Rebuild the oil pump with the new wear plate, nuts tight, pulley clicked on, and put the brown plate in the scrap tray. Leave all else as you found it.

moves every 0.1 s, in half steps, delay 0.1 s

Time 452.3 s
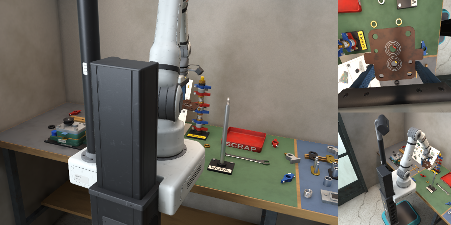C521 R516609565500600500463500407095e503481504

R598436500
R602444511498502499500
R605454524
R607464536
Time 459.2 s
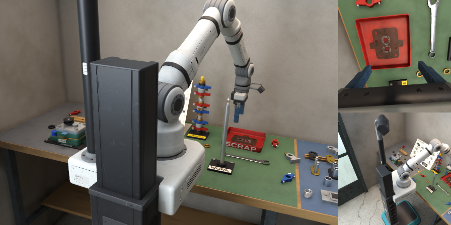C521 R587635588500600500460500409110e544513533

done
